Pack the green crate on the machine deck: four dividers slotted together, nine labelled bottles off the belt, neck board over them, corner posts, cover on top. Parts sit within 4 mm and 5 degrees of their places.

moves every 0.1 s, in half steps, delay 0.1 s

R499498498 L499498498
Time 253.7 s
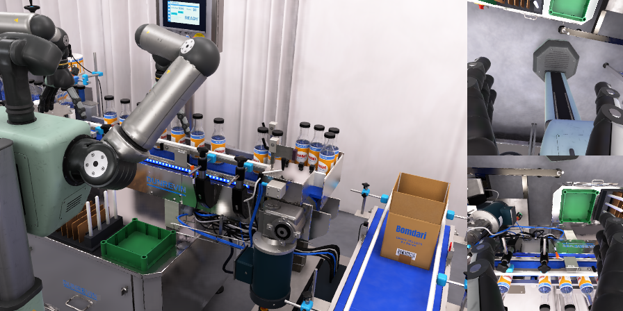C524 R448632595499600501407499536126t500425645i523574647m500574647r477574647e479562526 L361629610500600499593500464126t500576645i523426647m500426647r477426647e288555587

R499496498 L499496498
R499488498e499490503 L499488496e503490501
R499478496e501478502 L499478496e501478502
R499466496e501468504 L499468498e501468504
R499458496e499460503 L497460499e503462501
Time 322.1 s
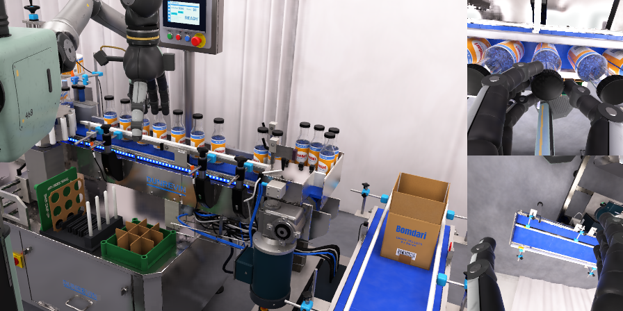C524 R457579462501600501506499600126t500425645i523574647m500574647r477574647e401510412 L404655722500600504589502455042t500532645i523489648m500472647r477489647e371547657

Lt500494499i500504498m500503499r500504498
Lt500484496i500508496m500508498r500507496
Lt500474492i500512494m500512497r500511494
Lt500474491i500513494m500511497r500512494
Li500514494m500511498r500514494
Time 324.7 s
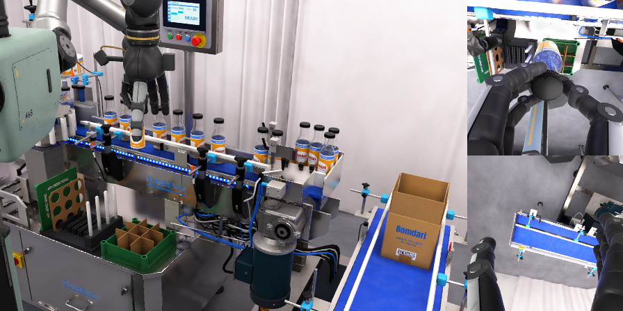C524 R457579462501600501506499600126t500425645i523574647m500574647r477574647e401510412 L406644678498600505589504455035t500530644i523493647m500477646r477491647e353527645

L486574433500500500500
L481582443
L477586449
L475588451500500500500
L475588451e524558528
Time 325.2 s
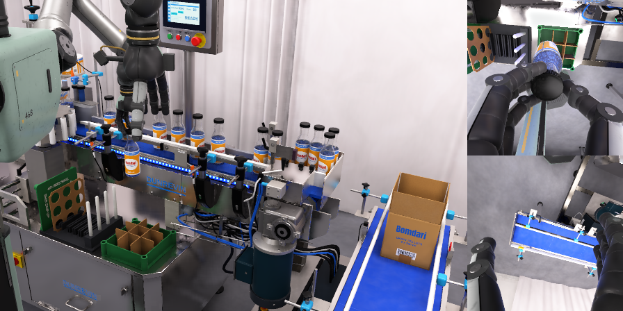C524 R457579462501600501506499600126t500425645i523574647m500574647r477574647e401510412 L403666660498600505589504456035t500530644i523493647m500477646r477491647e356536651

L475588451
L475586449
L468582447
L465580446
L463578447
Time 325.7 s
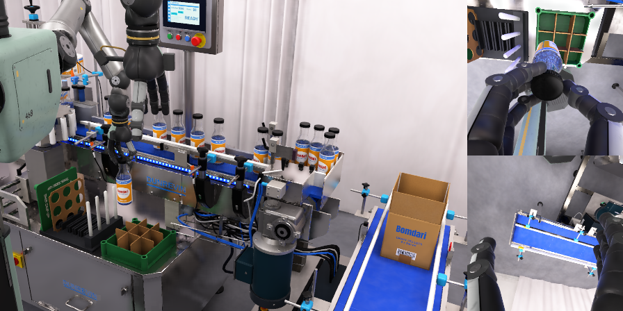C524 R457579462501600501506499600126t500425645i523574647m500574647r477574647e401510412 L396691647498600505590504456035t500530644i523493647m500477646r477491647e364552658

L466574454r500515493
L472570472
L481564487
L488548496
L492530496
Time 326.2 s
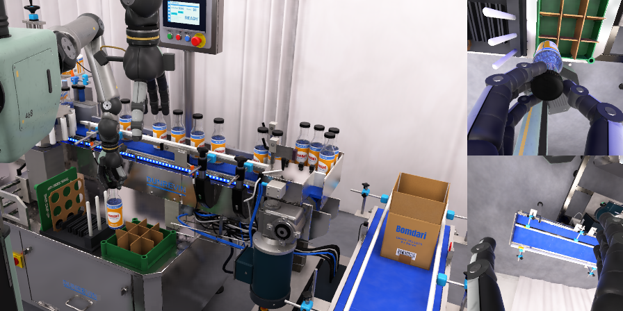C524 R457579462501600501506499600126t500425645i523574647m500574647r477574647e401510412 L389712638498600505590504456035t500530644i523493647m500477646r477491647e373570661

L495512497
hold
L497496497
hold
hold
